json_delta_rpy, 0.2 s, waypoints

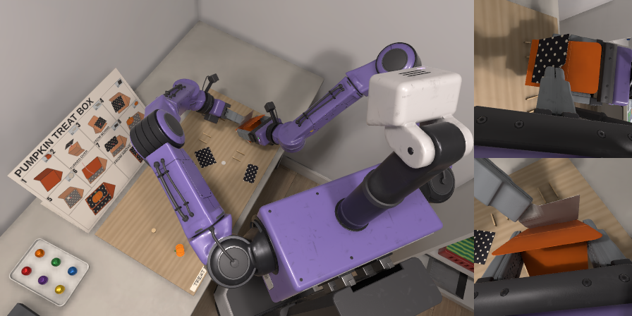R 507 -20 93, 72 27 -64, 35 -94 0, 77. L 529 21 128, -27 -75 -60, -71 -27 65, 0. Base. Camera -41 332 1074, 40 -24 -88, -37 -92 8

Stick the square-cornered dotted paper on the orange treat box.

{"right": {"position": {"x": -0.2, "y": -0.1, "z": 0.1}, "grip": 0.75}, "left": {"position": {"x": -0.4, "y": -0.3, "z": -0.1}}, "base": {"forward": 0.1, "left": 0.0, "turn_left": 0.0}}
